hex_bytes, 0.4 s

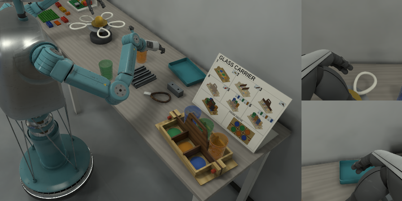R 12 910 1324, -2 80 60, 100 0 3, 96, tips 16 -9 124, 21 103 125, 4 103 125. L -320 855 1689, 54 77 -34, -53 0 -85, 91, tips 15 6 124, 21 -99 126, 4 -100 125. Base. Camera 1086, 1 70 72, 100 -1 0

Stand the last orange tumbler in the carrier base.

B116D3AF5602805AA90008008008008008008008008008008008008008008008000EF800800800800800800800800800800800800
